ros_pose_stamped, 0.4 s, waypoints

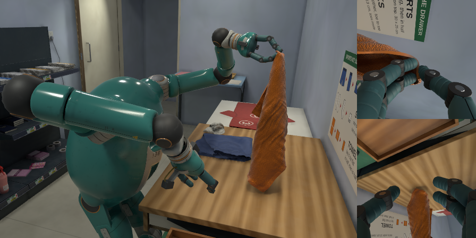R 388 -337 1063, 24 53 -81, -90 43 1, 46, tips 0 -32 146, 12 31 147, -12 31 146. L 547 76 1374, 90 -41 -16, 19 4 98, 0, tips 0 9 147, 12 -7 148, -12 -7 147. Base. Camera 512 -995 1476, -26 91 -33, 96 29 3
right_pose: {position: {x: 0.3879, y: -0.3366, z: 1.0631}, orientation: {x: -0.509, y: 0.804, z: 0.166, w: 0.257}}
right_gripper: {position: 0.0457}
right_thumb: {thumb_x: 0.0000, thumb_y: -0.0320, thumb_z: 0.1457}
right_index: {index_x: 0.0115, index_y: 0.0306, index_z: 0.1466}
right_middle: {middle_x: -0.0115, middle_y: 0.0309, middle_z: 0.1465}
left_pose: {position: {x: 0.5473, y: 0.0764, z: 1.3740}, orientation: {x: 0.615, y: 0.449, z: 0.319, w: 0.565}}
left_gripper: {position: 0.0000}
left_thumb: {thumb_x: 0.0000, thumb_y: 0.0088, thumb_z: 0.1473}
left_index: {index_x: 0.0115, index_y: -0.0071, index_z: 0.1477}
left_middle: {middle_x: -0.0115, middle_y: -0.0071, middle_z: 0.1470}
base: {forward: 0.0000, left: 0.0000, turn_left: 0.000}

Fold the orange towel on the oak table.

right_pose: {position: {x: 0.3879, y: -0.3367, z: 1.0632}, orientation: {x: -0.509, y: 0.804, z: 0.166, w: 0.257}}
right_gripper: {position: 0.0459}
right_thumb: {thumb_x: 0.0000, thumb_y: -0.0319, thumb_z: 0.1456}
right_index: {index_x: 0.0115, index_y: 0.0306, index_z: 0.1465}
right_middle: {middle_x: -0.0115, middle_y: 0.0303, middle_z: 0.1464}
left_pose: {position: {x: 0.5731, y: 0.0763, z: 1.3754}, orientation: {x: 0.563, y: 0.513, z: 0.338, w: 0.552}}
left_thumb: {thumb_x: 0.0000, thumb_y: -0.0215, thumb_z: 0.1289}
left_index: {index_x: 0.0115, index_y: 0.0162, index_z: 0.1353}
left_middle: {middle_x: -0.0115, middle_y: 0.0142, middle_z: 0.1358}
base: {forward: 0.0001, left: 0.0001, turn_left: 0.000}
